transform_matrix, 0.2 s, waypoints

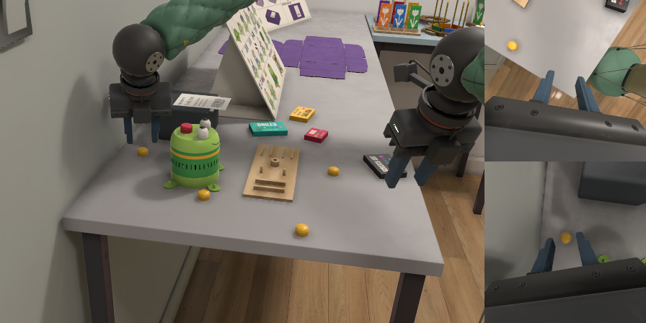R 1006 -100 43, 6 -36 -93, -99 -17 0, 38. L 577 192 118, 6 -37 -93, -98 -18 0, 38. Camera 862 858 474, -6 -89 -45, -100 4 4
right matrix: 0.160 -0.985 0.060 1.006 -0.916 -0.171 -0.364 -0.100 0.369 0.003 -0.929 0.043; gripper: 0.038
left matrix: 0.166 -0.984 0.062 0.577 -0.912 -0.177 -0.369 0.192 0.374 0.005 -0.927 0.118; gripper: 0.038

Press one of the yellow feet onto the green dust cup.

right matrix: 0.159 -0.985 0.062 1.006 -0.916 -0.171 -0.363 -0.100 0.368 0.001 -0.930 0.044
left matrix: 0.166 -0.984 0.062 0.577 -0.913 -0.177 -0.369 0.192 0.374 0.005 -0.928 0.118
